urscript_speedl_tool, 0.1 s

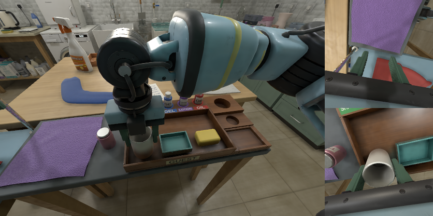R -54 274 182, 0 100 -1, 99 0 16, 58. L -388 187 190, 0 100 -1, 16 -1 -99, 49. Base. Head -9 42. Camera 336, 0 67 74, 100 0 0

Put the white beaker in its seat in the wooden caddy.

speedl(in_tool([0.004, 0.000, -0.028, 0.00, 0.00, 0.00]), a=5) # right
rq_move(130) # right
speedl(in_tool([0.000, 0.000, 0.000, 0.00, 0.00, 0.00]), a=5) # left
rq_move(142) # left
set_base([0.000, 0.000, 0.00])
set_head([0.00, 0.00])
